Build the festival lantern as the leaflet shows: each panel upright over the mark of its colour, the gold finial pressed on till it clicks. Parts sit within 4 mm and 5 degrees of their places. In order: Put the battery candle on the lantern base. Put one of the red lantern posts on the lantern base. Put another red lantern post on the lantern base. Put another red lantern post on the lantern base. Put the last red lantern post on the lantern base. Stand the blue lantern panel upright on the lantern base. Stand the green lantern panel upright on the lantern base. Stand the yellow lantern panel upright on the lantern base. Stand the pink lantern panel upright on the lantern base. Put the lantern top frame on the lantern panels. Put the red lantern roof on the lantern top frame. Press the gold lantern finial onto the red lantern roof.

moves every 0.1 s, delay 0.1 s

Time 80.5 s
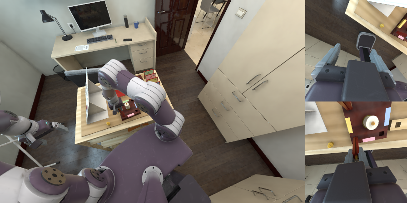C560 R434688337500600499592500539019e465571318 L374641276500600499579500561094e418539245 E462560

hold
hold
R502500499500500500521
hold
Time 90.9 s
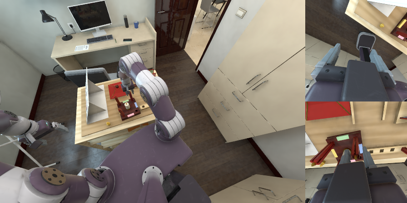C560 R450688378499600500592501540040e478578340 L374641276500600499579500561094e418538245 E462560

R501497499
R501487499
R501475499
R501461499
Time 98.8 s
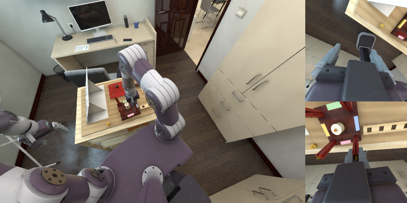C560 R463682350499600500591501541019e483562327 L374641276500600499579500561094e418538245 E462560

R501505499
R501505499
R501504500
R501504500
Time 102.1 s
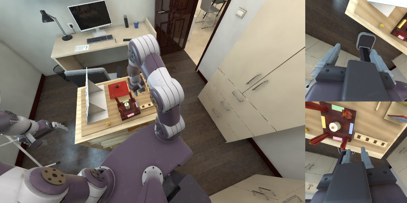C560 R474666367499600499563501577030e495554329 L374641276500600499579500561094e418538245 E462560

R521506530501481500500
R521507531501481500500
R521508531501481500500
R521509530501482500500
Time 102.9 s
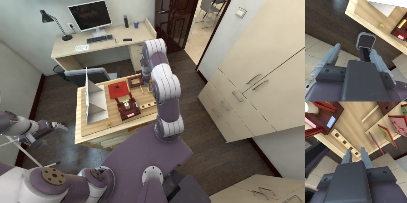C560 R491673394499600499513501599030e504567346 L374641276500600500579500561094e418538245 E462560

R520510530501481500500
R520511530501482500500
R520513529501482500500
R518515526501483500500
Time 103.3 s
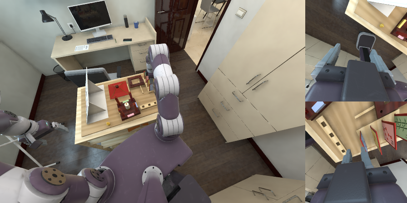C560 R500678406500600499486501599030e508577353 L374641276500600500579500561094e418538245 E462560

R516516523501484500500
R510515515501488500500
R505514507501492500500
R502509502501496500500
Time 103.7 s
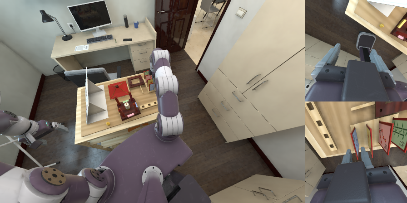C560 R504685413500600499468501595030e511587358 L374641276500600499579500561094e418538245 E462560

R501504500
R500501499
hold
hold
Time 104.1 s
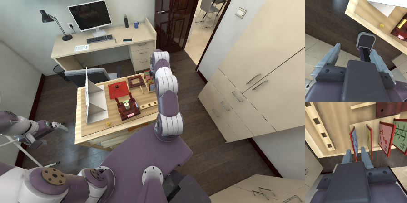C560 R505687414500600500467500594030e511588358 L374641276500600499579500561094e418538245 E462560

hold
hold
hold
R500498498
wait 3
R501511499
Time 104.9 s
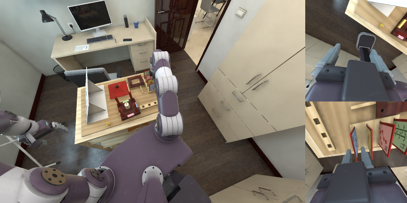C560 R505686414500600500467500594030e511588358 L374641276500600499579500561094e418538245 E462560

R501524499
R501531499
R501532500
R501525499
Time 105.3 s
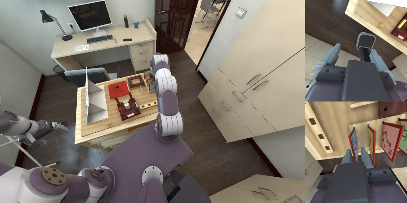C560 R505697414500600499467501594030e511597360 L374641276500600499579500561094e418538245 E462560

R500516498
R500507498
hold
hold
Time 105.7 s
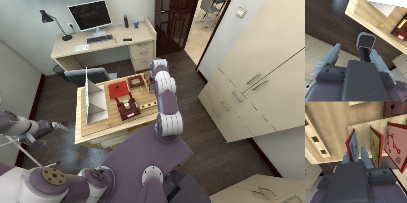C560 R505703414500600499467500594030e511601361 L374641276500600499579500561094e418538245 E462560

R500498500501500500470
hold
hold
R500499498
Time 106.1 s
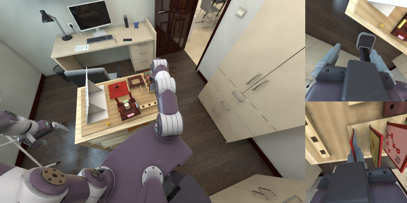C560 R505703414500600500467500594008e511601361 L374641276500600499579500561094e418538245 E462560

R500497498
R500488498
R500477498500501500500
R497467496499506500500
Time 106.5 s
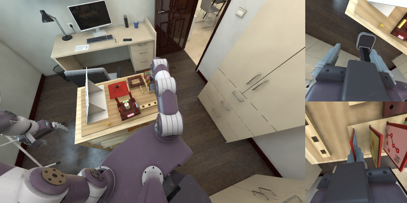C560 R505700414500600501467499594007e511596360 L374641276500600499579500561094e418538245 E462560

R493462491499512500500
R488461486499516501500
R484462481499518501500
R481464477499518501500
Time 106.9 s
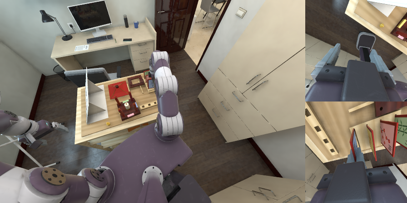C560 R501685410499600500485499599007e509581355 L374641276500600499579500561094e418538245 E462560

R478466475499518501500
R477468474499518501500
R476470473499518501500
R476470473499518501500
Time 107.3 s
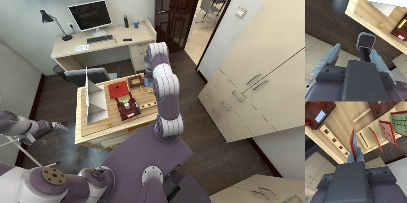C560 R492671400498600501512499599007e504567346 L374641276500600499579500561094e418538245 E462560

R477471472499518501500
R476472472499518501500
R476472473500518501500
R476472473500518501500
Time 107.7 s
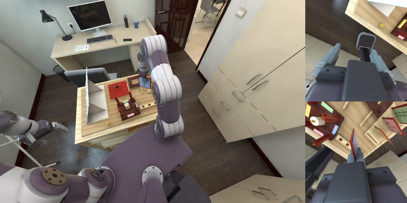C560 R481659389497600502538500592007e500556335 L374641276500600499579500561094e418538245 E462560

R476471473499518501500
R476472473499518501500
R475473472500518501500
R474476471500518501500
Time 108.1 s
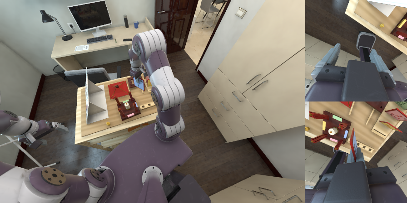C560 R471647378496600504562500579007e498547324 L374641276500600499579500561094e418538245 E462560

R474482470500519501500
R475497471500518501500
R477512474500518501500
R485525483500517501500
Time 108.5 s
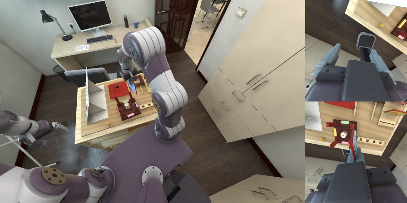C560 R459643366496600506581500559007e494545317 L374641276500600499579500561094e418539246 E462560

R494531492500515501500
R500528498500511501500
R501520499501507501500
R501512499
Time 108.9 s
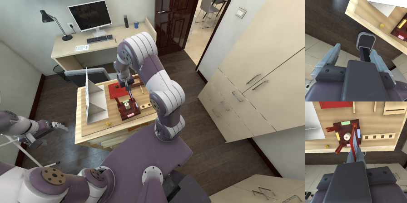C560 R457655363497600506591500542007e490550320 L374641276500600499579500561094e418538245 E462560

R501506499
R501504499500500500500
R501503499
hold
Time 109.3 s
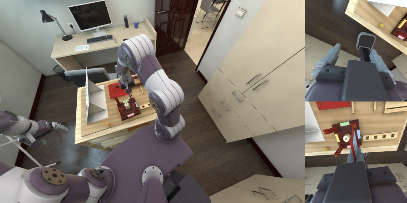C560 R457658363497600507591500541007e489551321 L374641276500600500579500561094e418538245 E462560

hold
hold
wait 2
R501500500
hold
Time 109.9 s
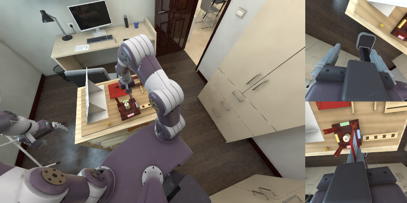C560 R457658363497600507591500541007e489551321 L374641276500600499579500561094e418538245 E462560

hold
hold
R502499499
R502500499
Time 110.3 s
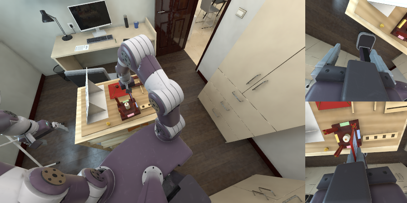C560 R457658363497600507591500541007e489551321 L374641276500600499579500561094e418538245 E462560

R502501500
R502503500
R501504500
R501503499
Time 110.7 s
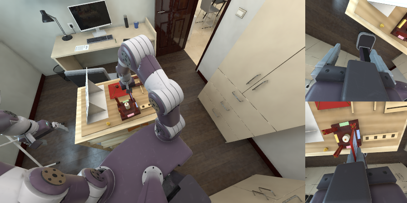C560 R457660363497600507591500541007e489552322 L374641276500600499579500561094e418538245 E462560

R501503498
R501503498
R501502499
R501502500
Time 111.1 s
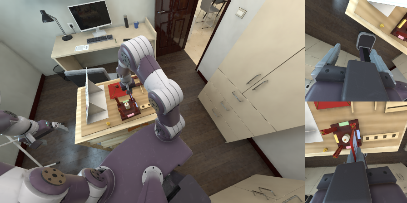C560 R457661363497600507591500541007e488552322 L374641276500600499579500561094e418538245 E462560

R501503500
R501502500
hold
hold
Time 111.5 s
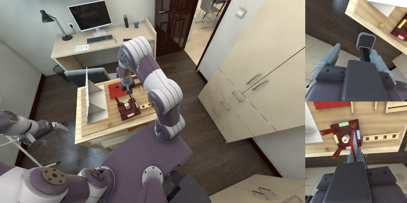C560 R457662363496600507591500541007e488553323 L374641276500600499579500561094e418538245 E462560

hold
R500507500499500499500
R499513501
R500510500499500500500
hold
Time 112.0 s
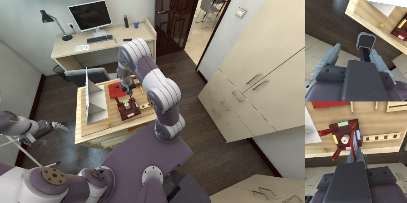C560 R457666363497600505591500541007e486556325 L374641276500600499579500561094e418538245 E462560

R501499499
hold
R501501500
R500514501498500499500
